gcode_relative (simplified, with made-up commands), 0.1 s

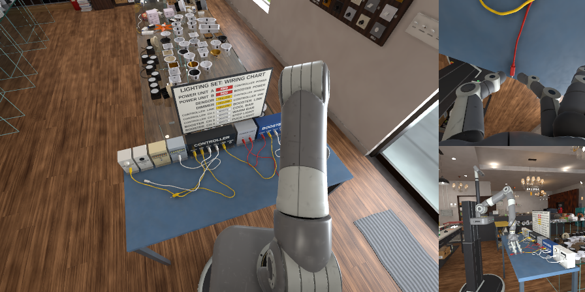R 459 -167 59, -6 0 -100, 66 -75 -3, 22, tips 0 -24 176, 30 125 157, 0 21 177, -30 125 157. Base. Head 5 54. Camera 13 163 970, 58 5 -81, 9 -100 0

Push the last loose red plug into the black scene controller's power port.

G91 G1 X0.8 Y0.6 Z-7.5 A0.0 B0.1 C-1.0 S22.5
